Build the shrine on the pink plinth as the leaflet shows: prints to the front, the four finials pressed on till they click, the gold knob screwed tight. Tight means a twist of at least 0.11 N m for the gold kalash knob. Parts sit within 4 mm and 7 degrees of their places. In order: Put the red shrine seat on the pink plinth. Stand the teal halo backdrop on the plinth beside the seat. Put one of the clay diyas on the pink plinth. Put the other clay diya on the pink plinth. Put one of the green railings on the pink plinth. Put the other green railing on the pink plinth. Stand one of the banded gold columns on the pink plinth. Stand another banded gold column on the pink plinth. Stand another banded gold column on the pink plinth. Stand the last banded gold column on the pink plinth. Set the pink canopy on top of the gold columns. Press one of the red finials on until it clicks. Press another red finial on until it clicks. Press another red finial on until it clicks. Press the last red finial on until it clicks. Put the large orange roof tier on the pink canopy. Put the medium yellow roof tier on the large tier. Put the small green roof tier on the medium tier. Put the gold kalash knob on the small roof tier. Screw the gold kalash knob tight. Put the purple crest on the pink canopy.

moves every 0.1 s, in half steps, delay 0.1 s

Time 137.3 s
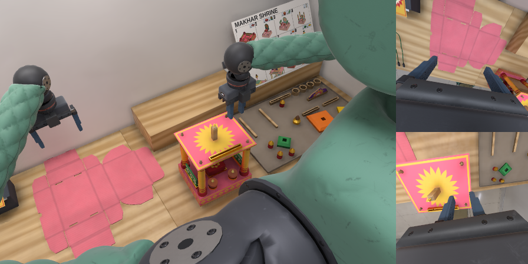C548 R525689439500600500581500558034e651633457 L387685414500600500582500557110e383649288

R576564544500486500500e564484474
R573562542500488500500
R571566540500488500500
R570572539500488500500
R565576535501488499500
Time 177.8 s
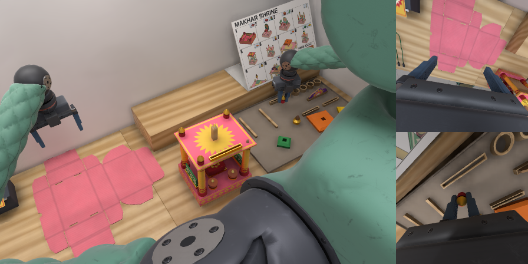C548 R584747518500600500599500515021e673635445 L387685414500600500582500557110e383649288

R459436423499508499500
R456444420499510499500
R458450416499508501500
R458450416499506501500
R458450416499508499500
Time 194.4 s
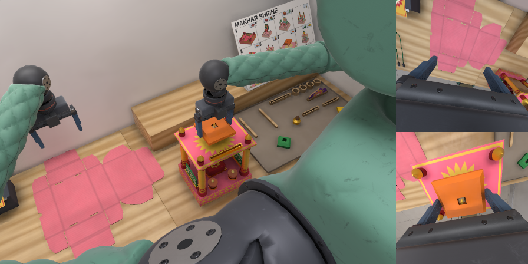C548 R506697427500600500587500549099e628646459 L386686414500600500582500557110e383649288

R501542499
R503534500
R504522498
hold
R501500499
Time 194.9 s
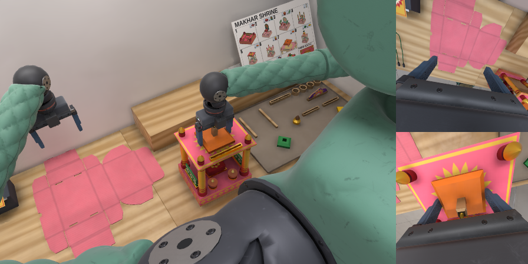C548 R506705427500600500587500549099e629649457 L386686414500600500582500557110e384649288

hold
hold
hold
R503498500499500501514
hold
hold
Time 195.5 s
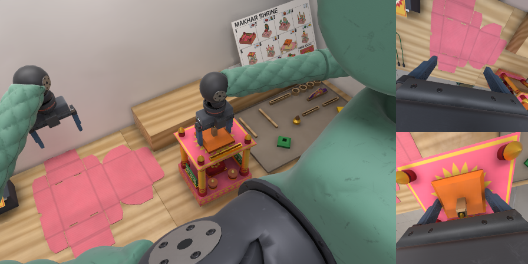C548 R506705427499600500587501549109e629649457 L386686414500600500582500557110e384649288

hold
R503494497
R503490497
R501480499
R501466499
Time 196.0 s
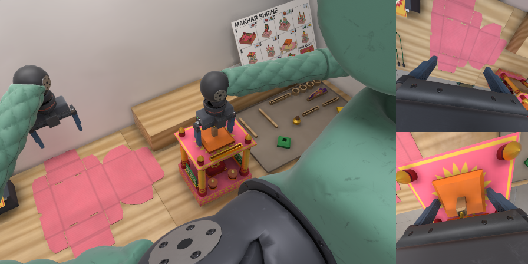C548 R506703427499600500587501549110e629648457 L386686414500600500582500557110e384649288

R503444500
R507420501
R523414510501504499477e509458519
R551426524501506499500
R576454539500508500500
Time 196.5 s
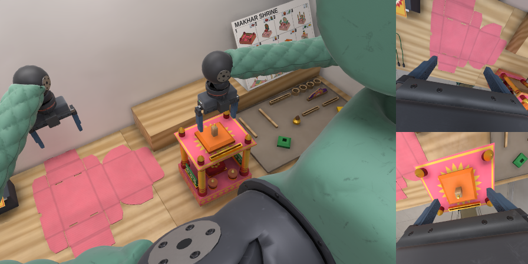C548 R509686429499600501588500547110e630642460 L386686414500600500582500557110e384649288

R593482546499508501500
R599508549500510500500
R596524549500510500500
R590532547499510499500
R590536547499510499500e585466469
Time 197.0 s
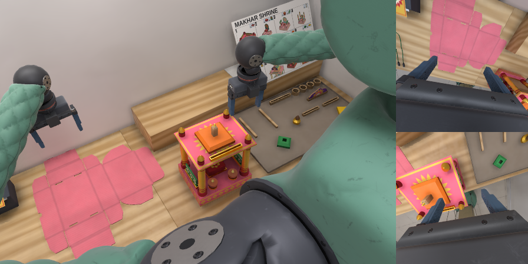C548 R536687443499600500592501538087e662630453 L387685414500600500582500557110e383649288

R589536545500508500500
R589536545501508499500
R587536544501508499500
R589536545500508500500
R589536545501510501500
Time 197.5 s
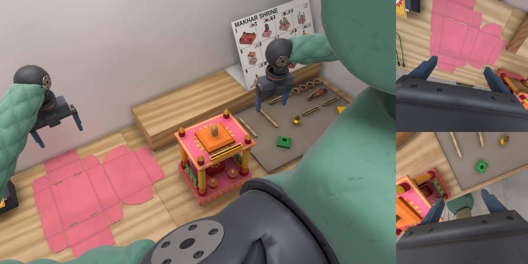C548 R560698456500600500595501531087e684620443 L387685414500600500582500557110e384649288

R589536545501510501500
R591538545500508500500
R589536545501508499500
R587536544501510499500
R587536544500510500500
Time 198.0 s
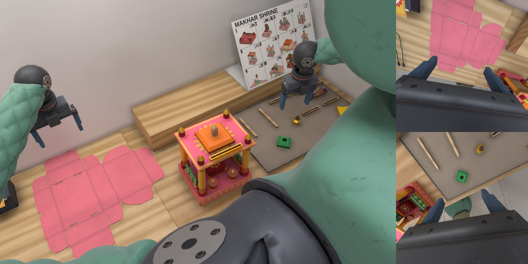C548 R585709469499600500597501523087e698609433 L387685414500600500582500557110e384649288

R587536544500508500500
R589536545501508499500
R591536545501510499500
R590536544500510500500
R589536545500508500500
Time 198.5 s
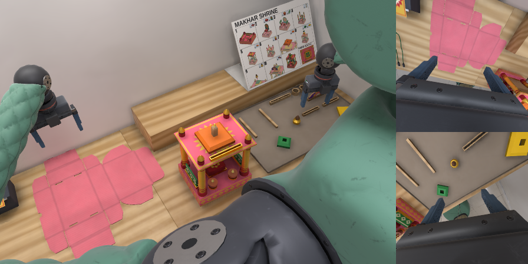C548 R609720482500600500599500514087e705602427 L387685414500600500582500557110e384649288

R589536545500508500500
R589534545503508500500
R589536545503510500500
R587538544500510500500
R587538544500508500500
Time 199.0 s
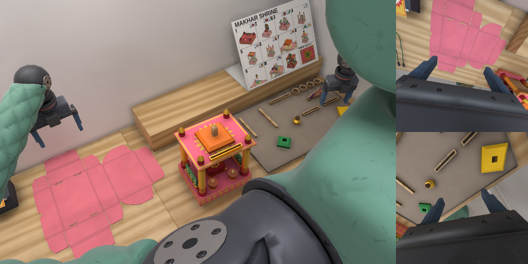C548 R633731495499600500600501506087e708600424 L387685414500600500582500557110e384649288

R587544544501508499500
R583548543501510499500
R573554536501508499500e480532519
R561560528501506499500e476540521
R544554523
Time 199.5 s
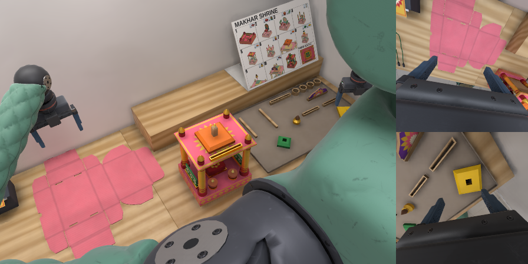C548 R653745506499600500600501499087e705605426 L387685414500600500582500557110e383649288

R524540509500502500500
R507522501
hold
hold
hold
